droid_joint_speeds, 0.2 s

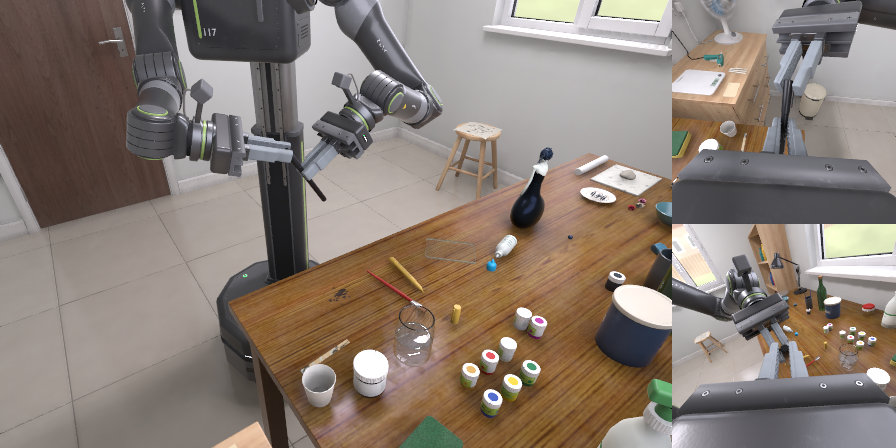R joints 59 -18 34 71 -90 -77, 526 232 354, -45 85 -27, 89 41 -20, 14. L joints 0 39 119 65 -58 -26, 499 264 310, 64 -56 -53, -68 -74 -3, 9. Torso joints 846. Camera 1149 444 626, -83 -16 -54, -19 98 0

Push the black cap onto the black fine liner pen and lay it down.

[0.02, -0.01, -0.09, 0.00, 0.04, -0.07, 1.00, 0.00, 0.00, 0.00, 0.00, 0.00, 0.00, 1.00, 0.000]
